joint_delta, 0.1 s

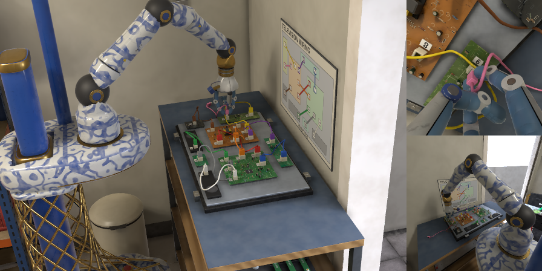R joints -13 44 8 89 -8 50 -73, 543 156 70, -5 -2 -100, -12 99 -2, 18, tips 0 28 102, 10 3 148, -13 -1 148. Torso joints 589. Base. Camera 107 -1742 1053, 15 86 -49, 98 -21 -6

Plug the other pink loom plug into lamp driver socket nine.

R500502500500500498500485t500500500i488498495m513501496 B500500500
